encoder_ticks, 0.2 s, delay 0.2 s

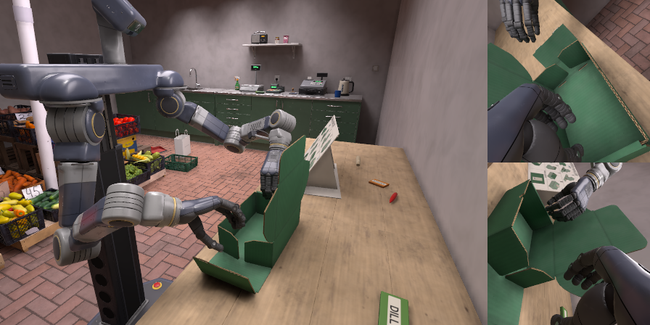R joints 70 19 -46 112 71 -80 -81, 477 -217 135, 63 14 -77, 27 88 38, 50, tips 15 14 124, 21 79 125, 4 79 125, -13 80 122, -28 81 110. L joints 25 60 -54 77 77 -90 -59, 519 65 115, 11 4 -99, 12 99 5, 29, tips 14 -25 124, 21 -69 125, 4 -69 125, -12 -70 121, -27 -72 109. Torso joints 562. Base. Camera 672 -700 503, -29 89 -34, 95 31 1
2840,2261,1525,3322,2852,1135,1128,50,15,14,124,21,79,125,4,79,125,-13,80,122,-28,81,110,2333,2735,1429,2921,2928,1020,1373,29,14,-25,124,21,-69,125,4,-69,125,-12,-70,121,-27,-72,109,562,0,0,2048

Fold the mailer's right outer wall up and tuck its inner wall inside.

2880,2310,1559,3226,2962,1090,1218,49,15,14,124,21,79,125,4,79,125,-13,79,122,-28,81,110,2261,2748,1419,2831,2935,1010,1414,30,14,-25,124,21,-69,125,4,-69,125,-12,-70,121,-27,-72,109,562,0,0,2048
